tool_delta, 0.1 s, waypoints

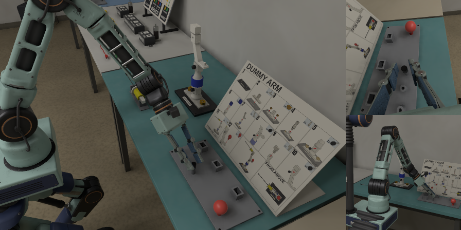R 65 651 562, 49 71 -51, -73 1 -68, 30. Base. Camera 716, 0 64 77, 100 0 0

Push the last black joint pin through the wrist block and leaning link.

R499500499500500500478 B500500500
